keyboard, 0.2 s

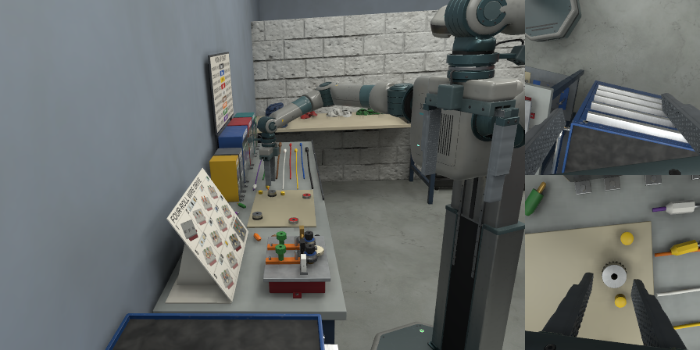R 4 602 1653, 0 100 -1, 33 1 94, 51. L 314 234 604, 0 100 0, 31 0 -95, 128. Base. Camera 684, -2 33 94, 100 5 0

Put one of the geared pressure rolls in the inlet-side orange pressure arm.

R> w2
